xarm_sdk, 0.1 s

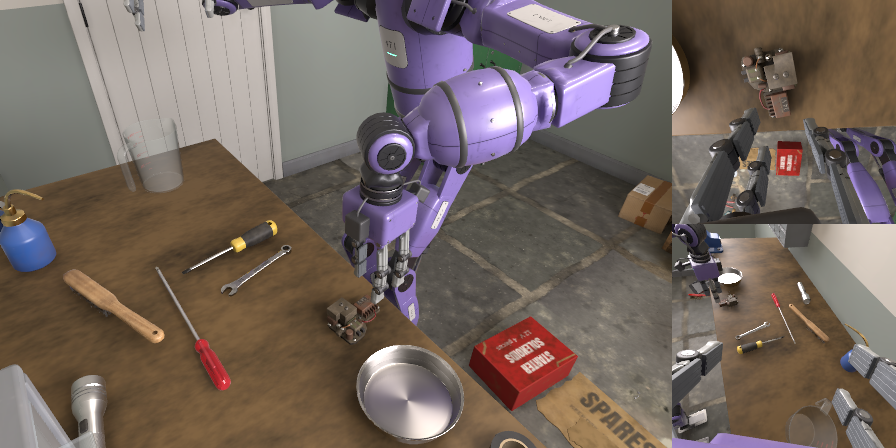R 563 -83 401, 35 69 -63, 88 -48 -4, 128. L 461 435 74, 0 -1 -100, 18 -98 1, 50. Camera 844 865 612, -46 -65 -60, -82 57 0
right.set_servo_cartesian([563.2, -83.3, 401.1, -176.4, -50.5, 58.6])
right.set_gripper_position(850)
left.set_servo_cartesian([460.7, 435.0, 73.6, 179.6, 0.0, 10.2])
left.set_gripper_position(333)

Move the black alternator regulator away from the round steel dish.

right.set_servo_cartesian([563.1, -83.3, 401.1, -176.4, -50.5, 58.6])
left.set_servo_cartesian([460.1, 434.2, 63.6, 180.0, -0.3, 10.2])
left.set_gripper_position(289)
